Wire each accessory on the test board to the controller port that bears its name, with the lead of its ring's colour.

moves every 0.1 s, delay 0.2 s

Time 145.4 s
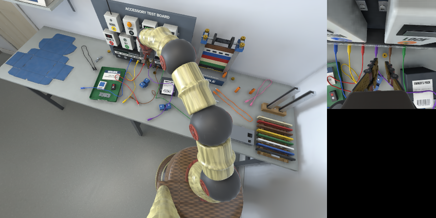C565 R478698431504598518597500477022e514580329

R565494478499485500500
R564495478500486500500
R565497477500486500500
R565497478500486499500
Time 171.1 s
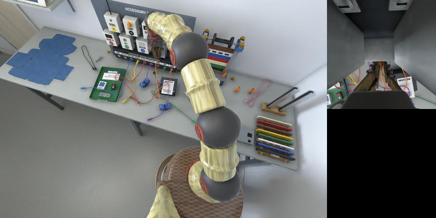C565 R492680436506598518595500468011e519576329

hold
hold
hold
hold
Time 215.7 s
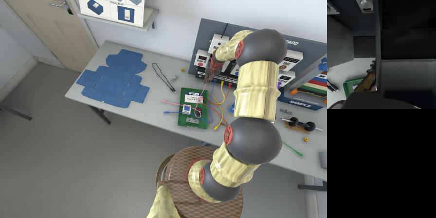C565 R581709406505599516595500469010e562568321

R504496510
R505495511
hold
R504496508
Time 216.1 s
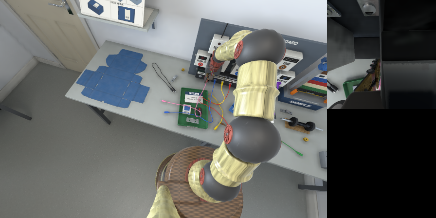C564 R581709407505599515595500469010e563568322

R502497503
R501497500502500500500
R501497499
hold
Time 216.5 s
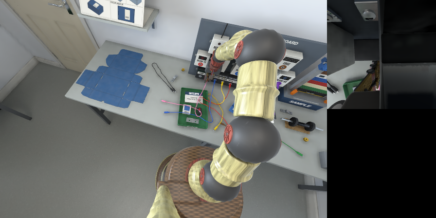C565 R581709408505598517595500470010e563568322

hold
R501497499500500499512
hold
hold
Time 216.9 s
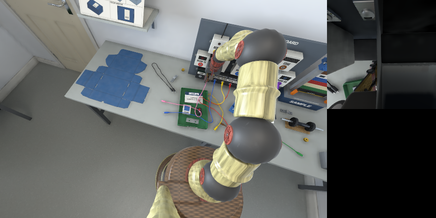C565 R581709407505598517595500470010e562568320

hold
hold
hold
hold
hold
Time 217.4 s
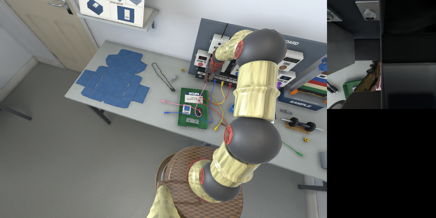C565 R581709407506598516595500470011e562568320

hold
hold
R499495495
R496488489
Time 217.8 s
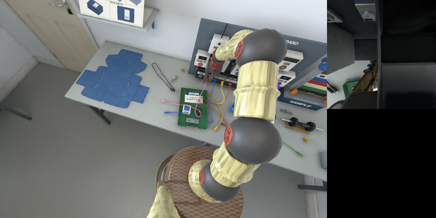C565 R581709407506598517595500470022e562568320

R492480482501503500500
R487475477500508500500
R482477479500514500500
R479484487500520500500
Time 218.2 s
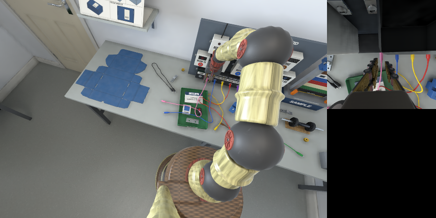C565 R579704402506598517594500467022e561563316

R478491493499524500500
R479493497499526500500
R479493498500526500500
R479493497500526501500
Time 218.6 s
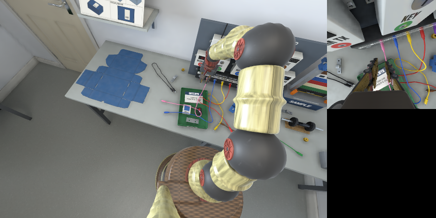C565 R570698398511598515581500441022e555558311

R479494496500526501500
R480496497500526500500
R480498497500526500500
R480499497500526500500
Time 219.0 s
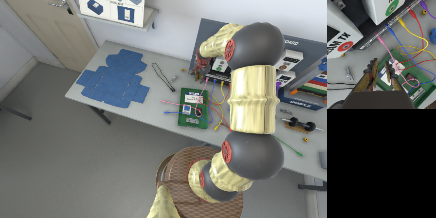C565 R561696397515598510553500415022e549557311

R480499498500526500500
R480501497500526500500
R480502497500526500500
R481503497500526500500
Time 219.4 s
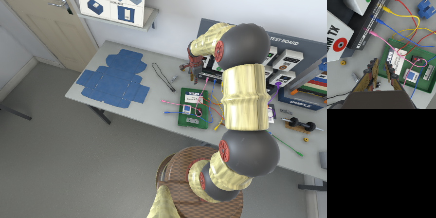C565 R553696396518598503518500402022e544559313

R481504497501526500500
R481505496500526501500
R480505497500526501500
R481505498500526500500
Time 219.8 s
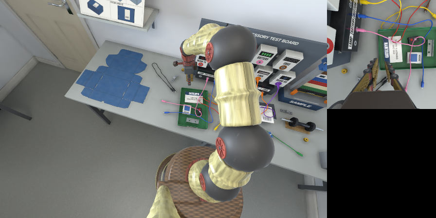C565 R544698395519598497481500402022e540562316

R480507497500526500500
R480507497500525500500
R481507497500525500500
R481507498500526500500
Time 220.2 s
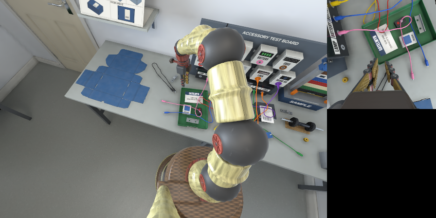C565 R536701394516598490446500416022e537566320

R482507497500524501500
R484507498500521501500
R488505498500517500500
R491503498500513500500
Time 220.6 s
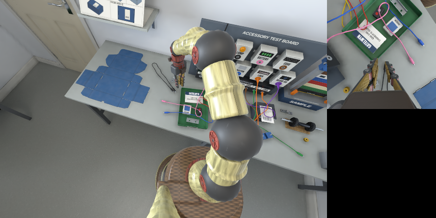C565 R528705394512598485422500437022e534570323

R495501498501508500500
hold
hold
hold
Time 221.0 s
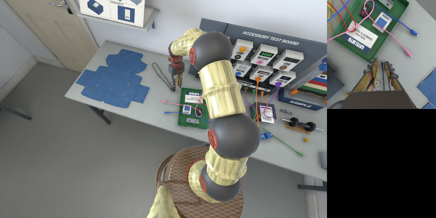C565 R524707393509598483411501454022e533572324

hold
hold
hold
R501498498
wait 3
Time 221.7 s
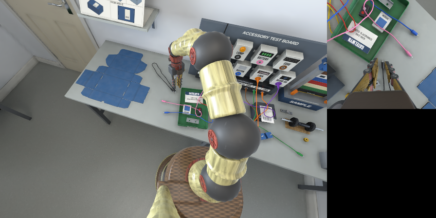C565 R524707393509598483411500454022e533572324

R494501506502499501494
R486504514504498503500
R476508523506496504500
R471510528508494505500
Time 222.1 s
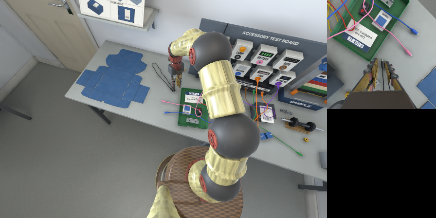C565 R522707395508599485412500453022e532572324

R469514530509493505500
R471516528509494505500
R480519519506496504500
R491521509
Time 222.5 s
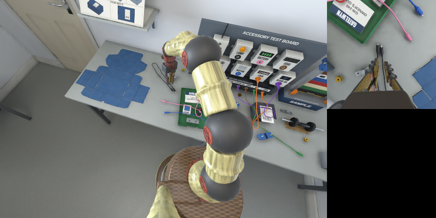C565 R510713407503600496416500446016e528578328

R498520502502500502500
R501516499
R501508499
R501502499
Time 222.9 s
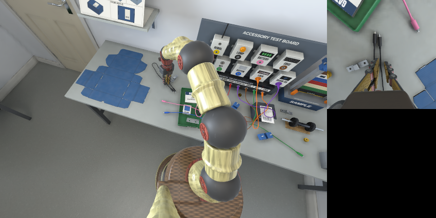C565 R506722411500600500417500444016e526585331

hold
hold
R501500499500500500484
hold
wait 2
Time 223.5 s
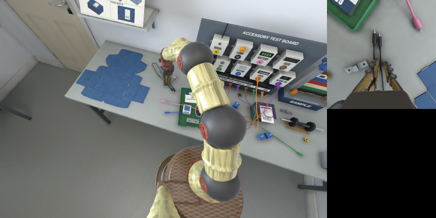C565 R506723411500600500417500444016e526586332

hold
R500499498
hold
hold
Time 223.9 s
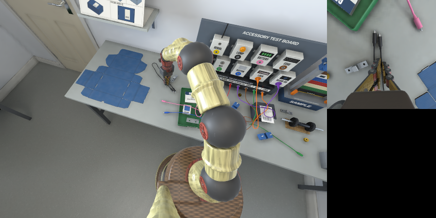C565 R506724411500600500417500444004e526586332

hold
hold
hold
hold
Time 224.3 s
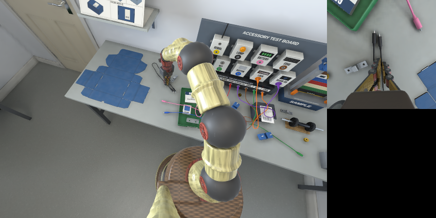C565 R506724411500600500417500444003e526586332

R496494495
R491490491
R485490488
R482495486
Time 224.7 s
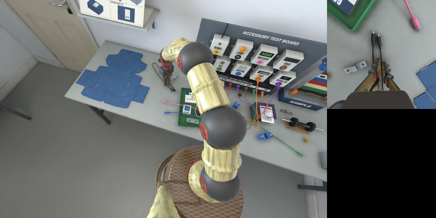C565 R505723410500600500417500444003e526586331

R483501488
R487504490
R494503494
hold
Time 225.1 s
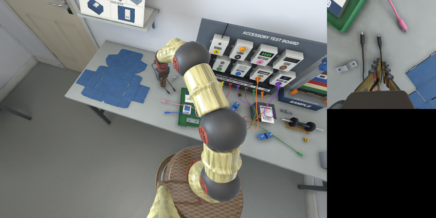C565 R499722406500600500417500444003e522583329

hold
hold
hold
R501498499500500500519
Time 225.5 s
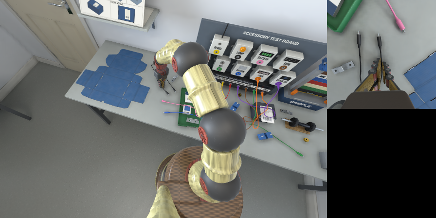C565 R497723404500600500417500444003e521584329

hold
hold
hold
hold
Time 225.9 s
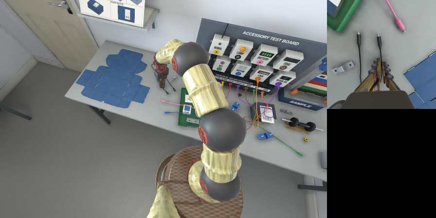C565 R497723404500600500417500444005e521584329

hold
hold
hold
R500494499
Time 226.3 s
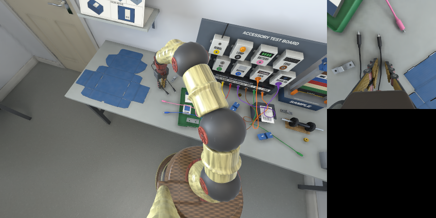C565 R497723404500600500417500444022e521584329

R500486499
R504476498
R511469495498501499500
R523469490496503497500
R538477484493505496500
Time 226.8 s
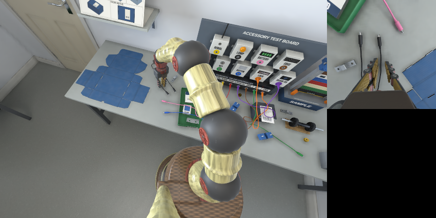C565 R498718404500600500417500444022e522580327

R546486481491506495500
R545490482491505495500
R536492485493504496500
R527494487495504497500
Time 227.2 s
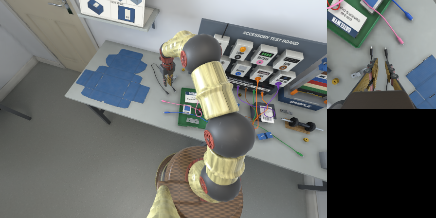C565 R511709399504600492414500450022e528574325

R518496491496503497500
R509497496498501498500
hold
R500498499
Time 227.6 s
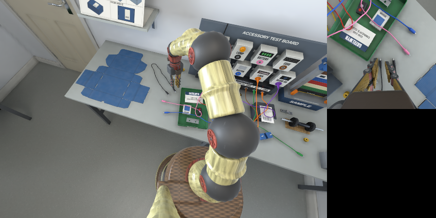C565 R522707394508598484411500455022e532572325

hold
R500501500
R499506503
R497514507500499500500
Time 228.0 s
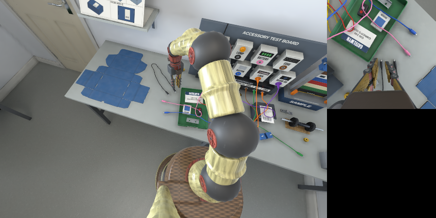C565 R523707394509598483411500454022e532572325

R495520511
R494523511500499500500
R496522507
R499519502
